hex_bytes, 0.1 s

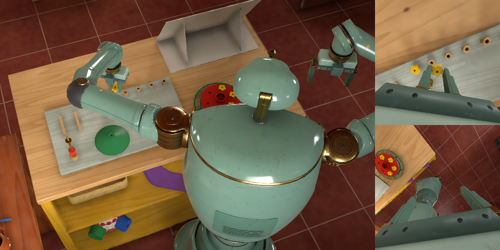R 484 1223 970, 1 100 0, 99 -1 -12, 110. L -253 1526 1161, -1 100 2, 97 2 -26, 28. Camera 2393, 2 84 54, 100 -2 0

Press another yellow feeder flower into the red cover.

80080080080080080000085C91C7EF800800800FFF
